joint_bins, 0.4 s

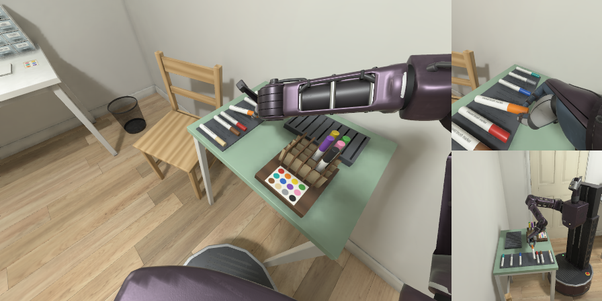R joints 113 18 -116 109 54 -67 141, 546 42 70, 25 40 -88, 89 -45 5, 4, tips 13 28 105, 13 52 105, 6 37 55, -9 34 50, -18 34 45. Torso joints 496. Base. Camera 124 20 410, 59 17 -79, 28 -96 0

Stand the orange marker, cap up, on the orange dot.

194 118 109 130 203 119 22 0 129 133 126 129 124 126 128 129 127 128 129 126 128 129 127 128 128 128 128
